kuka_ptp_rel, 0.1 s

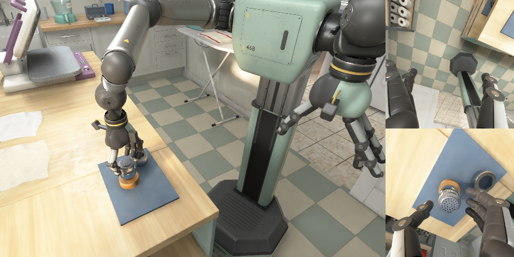R joints 100 13 -120 62 -70 22 -62, 654 -146 102, -1 -1 -100, -93 -37 1, 66, tips 0 -42 145, 23 40 147, 0 41 147, -23 40 147. L joints -27 137 38 113 -72 37 -124, 471 309 323, 0 0 -100, 0 -100 0, 126, tips 0 76 145, 23 -102 130, 0 -74 147, -23 -102 130. Torso joints 827. Base. Camera 911 363 619, -60 -54 -59, -67 74 1

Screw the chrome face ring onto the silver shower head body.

R: PTP_REL {A1 0.65, A2 0.42, A3 0.30, A4 0.83, A5 -0.48, A6 0.04, A7 0.19}
R: GRIP(71.6)
